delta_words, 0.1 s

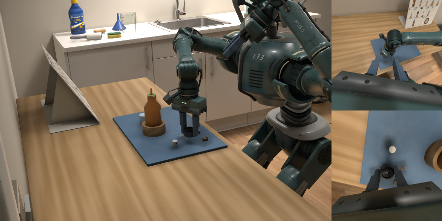R 48 562 1242, 0 100 -2, -78 1 63, 37. L 170 289 1201, -68 72 12, 16 -1 99, 36. Base. Camera 613, -2 36 93, 100 6 0

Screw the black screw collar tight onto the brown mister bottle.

R left 20 up 43 away 15 close 10 L left 28 down 28 away 10 tipaway 1 cw 4 tipleft 2 open 40 B500500500
